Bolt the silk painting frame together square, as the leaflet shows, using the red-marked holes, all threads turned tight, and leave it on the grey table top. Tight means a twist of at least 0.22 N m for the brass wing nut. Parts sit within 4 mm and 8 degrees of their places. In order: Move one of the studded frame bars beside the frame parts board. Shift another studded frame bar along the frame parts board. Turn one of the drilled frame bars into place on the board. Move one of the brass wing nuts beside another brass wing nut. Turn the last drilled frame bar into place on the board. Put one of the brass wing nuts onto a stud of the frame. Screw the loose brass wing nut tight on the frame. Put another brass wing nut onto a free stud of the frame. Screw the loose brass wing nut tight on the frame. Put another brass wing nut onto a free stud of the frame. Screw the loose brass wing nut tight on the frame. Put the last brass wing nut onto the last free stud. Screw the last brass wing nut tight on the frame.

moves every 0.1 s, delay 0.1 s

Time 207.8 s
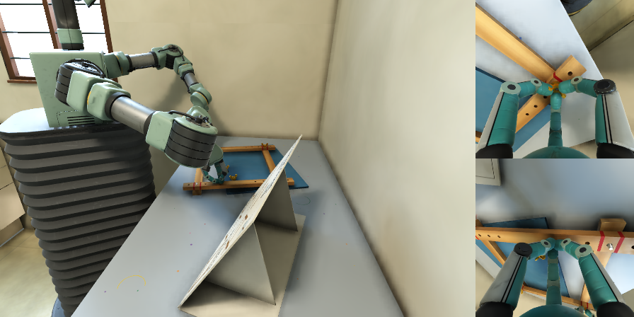C524 R485614458528595513417517554000t500494646i502504645m492500646e475550381 L461618541499600500403499525009t500516632i508493632m489496632e423518584

hold
L499500500500505499500
L499501500500510499500
L499502500500514499500
L499502500501515500500
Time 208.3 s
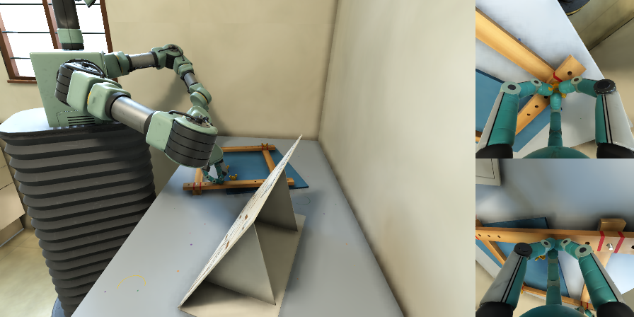C524 R485614458528595513417517554000t500494646i502504645m492500646e475550381 L461618541500600500405500530009t500516632i507493632m490496632e422518584

L499503500501516500500
L499499500500499500500
hold
hold
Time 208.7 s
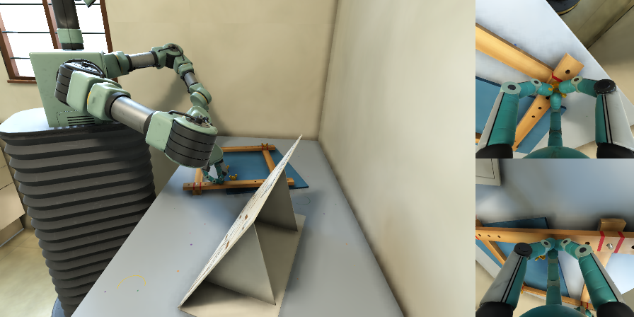C524 R485614458528595513417517554000t500494646i502504645m492500646e475550381 L461618541500600500407500538009t500516632i508493632m490496632e423517583

Lt499484487i492521486m521503483
hold
hold
L499500500500505499500
L499501500500509499500
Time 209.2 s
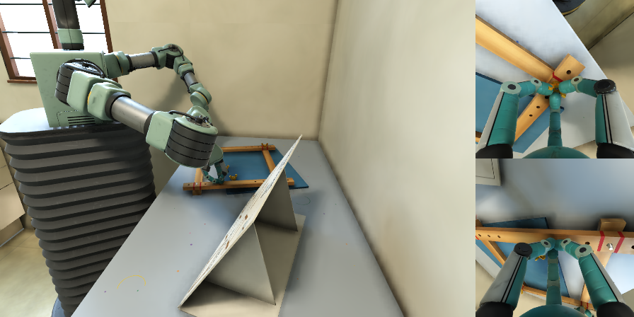C524 R485614458528595513417517554000t500494646i502504645m492500646e475550381 L461618541500600500406500534009t500516632i508493632m490495631e422518584

L499503500500513499500
L499504500501514500500
L499504500501511500500
L499499500500497500500
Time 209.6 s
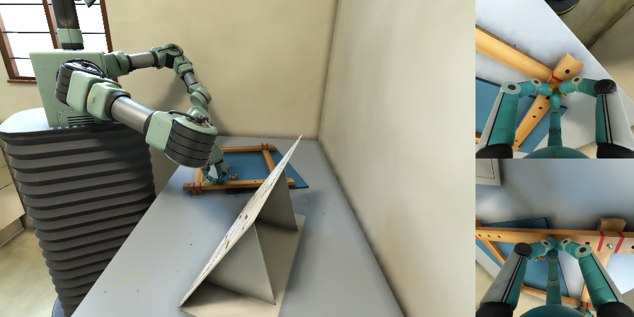C524 R485614458528595513417517554000t500494646i502504645m492500646e475550381 L461618541500600499410500544009t500516632i507493632m490495631e423517584

hold
hold
L499499500t499483487m520503485
hold
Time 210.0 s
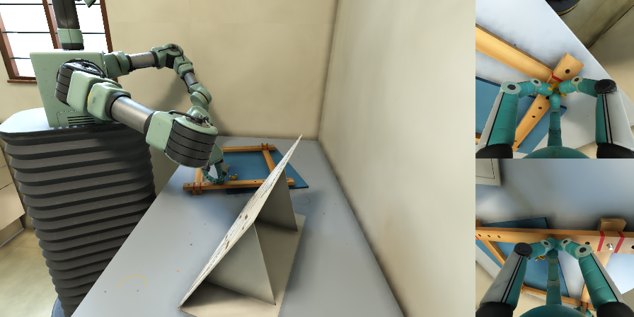C524 R485614458528595513417517554000t500494646i502504645m492500646e475550381 L461618541500600499409500541009t500516632i508493632m491495631e423517584

L499500500500503499500
L499502500500508499500
L499503499500510499500
L499503500501509500500
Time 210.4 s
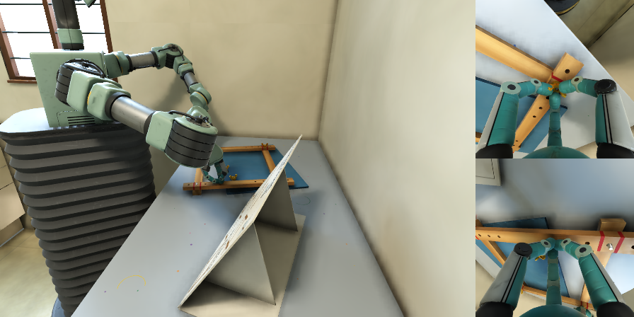C524 R485614458528595513417517554000t500494646i502504645m492500646e475550381 L461618541500600499411501545009t500516632i507492632m492493631e423517584

L499503500t499483487m518505486
L499499500500498500500
hold
hold
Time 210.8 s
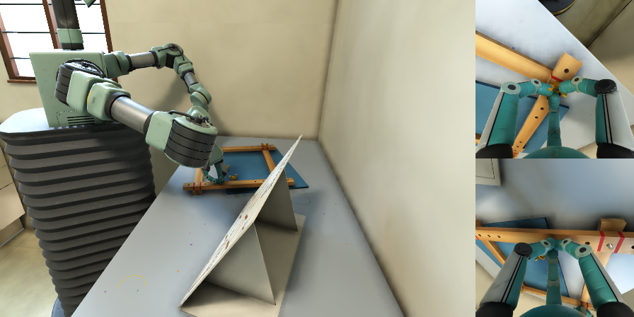C524 R485614458528595513417517554000t500494646i502504645m492500646e475550381 L461618541500600500411500546009t500516632i507493632m492493631e423517583

hold
Lt499483486m517506486
L499500500500503499500
L499502500500506499500
L499503500500507499500
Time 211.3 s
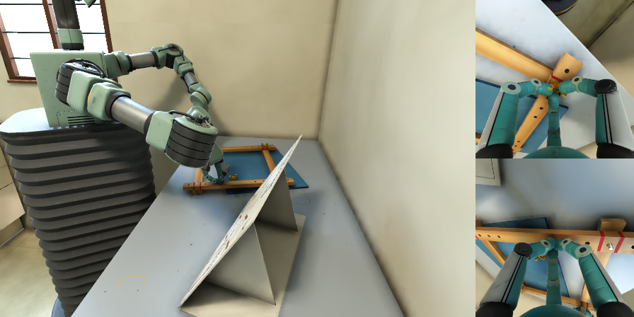C524 R485614458528595513417517554000t500494646i502504645m492500646e475550381 L461618541500600499411501546009t500516632i507493632m492493631e423517584

Lt499483486m516506487
L499499500500499500500
hold
hold
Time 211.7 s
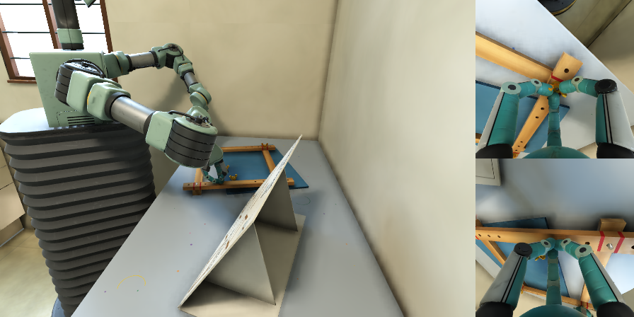C524 R485614458528595513417517554000t500494646i502504645m492500646e475550381 L461618541500600499412500547009t500516632i507493632m492494631e423517584

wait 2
Lt500487491i492513490m511505492
L499498500t500496498i498504498m504502498
Lt500501500i501500500m499500500
L499497500t500503500i503499500m498499500
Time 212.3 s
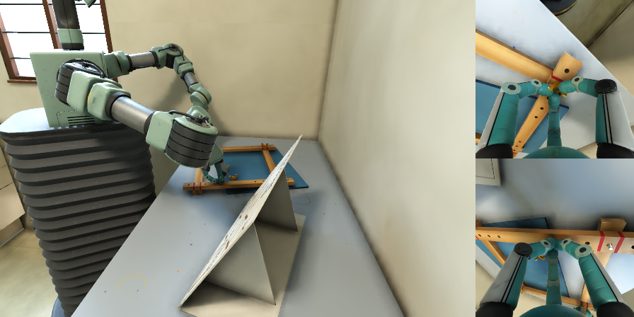C524 R485614458528595513417517554000t500494646i502504645m492500646e475550381 L461618541500600499411500546009t500517632i507492632m492494631e423517584

Lt500504500i504499500m497498500
Lt500505500i506498500m495497500
Lt500512502i517494500m487493501
Lt500509500i521492499m486493501
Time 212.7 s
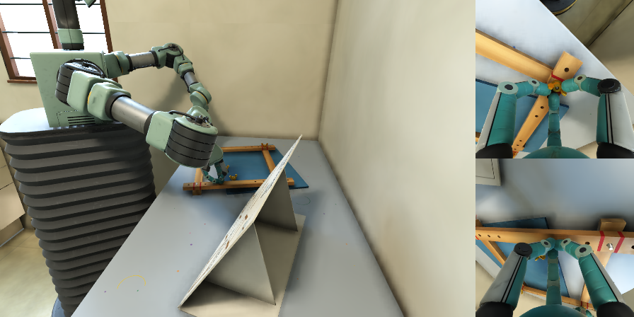C524 R485614458528595513417517554000t500494646i502504645m492500646e475550381 L461617541500600499412501547017t500521632i510490632m488492631e423517584

Lt500506500i521493499
Lt500501500i509498500
Li500501501
L499499500500496500500i495502501
